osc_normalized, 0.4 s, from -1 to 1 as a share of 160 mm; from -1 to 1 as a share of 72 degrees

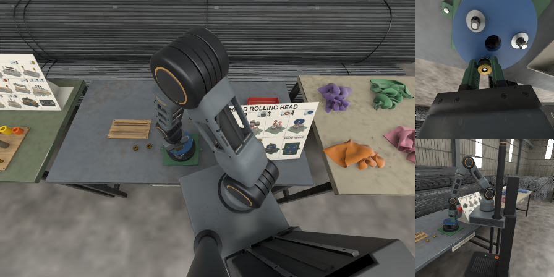R 336 168 116, 0 0 -100, 18 -98 0, 25. Base. Head -20 63. Camera 0 145 800, 43 -16 -89, -34 -94 0

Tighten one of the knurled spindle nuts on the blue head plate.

[0.003, 0.005, 0.000, -0.002, 0.002, -0.717, 0.99, 0.000, 0.000, 0.000, 0.000, 0.000]
